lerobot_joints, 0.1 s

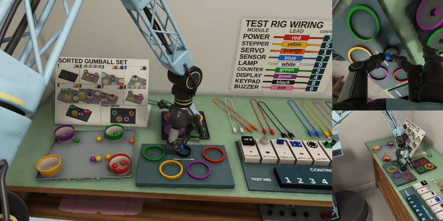R joints 4 50 -23 105 34 32 -16, 665 -240 73, 1 0 -100, 84 -55 1, 13, tips 0 -18 176, 30 99 175, 0 18 178, -30 100 175. Torso joints 589. Camera -47 -240 679, 84 7 -54, 9 -100 1
{"j1.pos": 4.3, "j2.pos": 49.8, "j3.pos": -22.8, "j4.pos": 104.9, "j5.pos": 34.3, "j6.pos": 31.9, "j7.pos": -16.3, "grip.pos": 9, "thumb_x.pos": 0.0, "thumb_y.pos": -18.3, "thumb_z.pos": 175.9, "index_x.pos": 30.3, "index_y.pos": 99.2, "index_z.pos": 174.8, "middle_x.pos": 0.0, "middle_y.pos": 18.0, "middle_z.pos": 178.1, "ring_x.pos": -30.3, "ring_y.pos": 99.7, "ring_z.pos": 174.8, "t1.pos": 589.0}

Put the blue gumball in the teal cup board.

{"j1.pos": 4.4, "j2.pos": 50.1, "j3.pos": -23.1, "j4.pos": 104.4, "j5.pos": 33.7, "j6.pos": 32.3, "j7.pos": -16.6, "grip.pos": 0, "thumb_x.pos": 0.0, "thumb_y.pos": -9.8, "thumb_z.pos": 172.9, "index_x.pos": 30.3, "index_y.pos": 98.8, "index_z.pos": 175.0, "middle_x.pos": 0.0, "middle_y.pos": 5.3, "middle_z.pos": 173.8, "ring_x.pos": -30.3, "ring_y.pos": 99.3, "ring_z.pos": 175.0, "t1.pos": 589.0}
